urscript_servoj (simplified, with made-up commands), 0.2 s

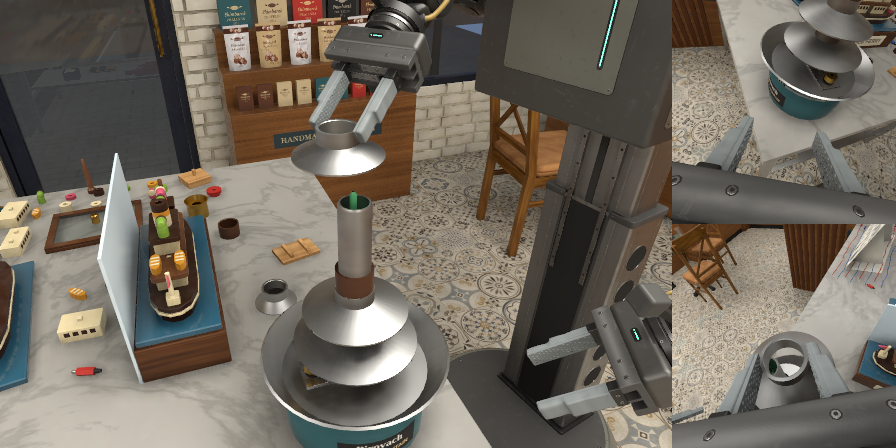R joints 120 1 -107 109 -58 -31 -8, 578 79 424, 73 36 -58, 44 -90 0, 49. L joints 65 79 -108 127 2 -16 -113, 450 314 169, 62 -52 -59, -64 -77 0, 66. Torso joints 823. Base. Camera 833 530 615, -41 -75 -53, -87 49 -2
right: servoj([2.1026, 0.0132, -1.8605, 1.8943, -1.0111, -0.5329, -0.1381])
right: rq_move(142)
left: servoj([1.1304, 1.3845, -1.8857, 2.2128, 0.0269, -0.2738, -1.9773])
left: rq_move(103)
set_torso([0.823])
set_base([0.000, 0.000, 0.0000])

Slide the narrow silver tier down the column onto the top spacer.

right: servoj([2.0694, -0.0360, -1.8538, 1.8104, -0.9477, -0.5290, -0.2318])
right: rq_move(153)
left: servoj([1.1312, 1.3837, -1.8854, 2.2146, 0.0257, -0.2763, -1.9766])
set_base([0.000, 0.000, -0.0001])
